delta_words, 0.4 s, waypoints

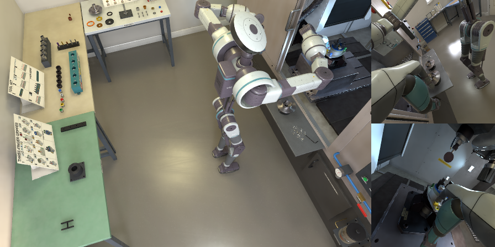R 971 1521 1617, 20 98 -1, 98 -20 -5, 85, tips 21 -14 152, 21 130 152, 8 54 93. L 531 1591 1706, 5 100 2, -34 -1 94, 19, tips 22 -31 153, 23 -85 155, 9 -55 93. Base. Camera 1805, -4 84 53, 100 5 0

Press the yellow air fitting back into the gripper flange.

R left 2 down 1 near 2 tipleft 1 open 2t500500500i500503499m500500500 L right 1 tipleft 1 close 1t500500500i500500500m500500500 B499500500
